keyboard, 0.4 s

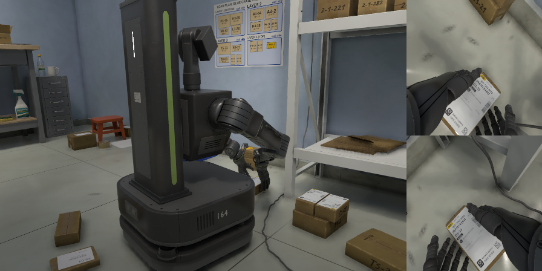R 274 593 1547, -42 54 73, 66 73 -16, 31, tips 58 74 72, 27 113 89, 5 121 93, -18 114 89, -39 96 78. L 266 591 1564, 78 53 -35, 21 -73 -65, 31, tips 58 -73 73, 27 -113 89, 5 -121 93, -18 -114 89, -39 -96 79. Base. Camera 673, -1 22 97, 100 3 0

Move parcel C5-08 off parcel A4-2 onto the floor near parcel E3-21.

R> r56 x1 L> a1 r56 s1
